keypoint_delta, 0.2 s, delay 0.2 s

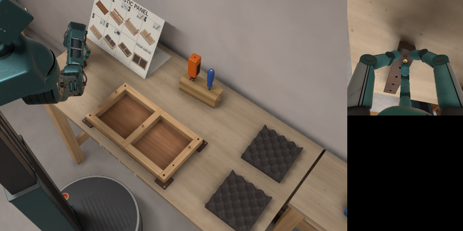R -448 1299 1174, 0 100 0, 63 0 -78, 24, tips 0 -20 152, 18 10 152, -17 10 153. Base. Camera 1351, 0 84 55, 100 0 0

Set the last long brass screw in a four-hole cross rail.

R500500500509500489491500511t500509500i494497500m508495500 B500500500
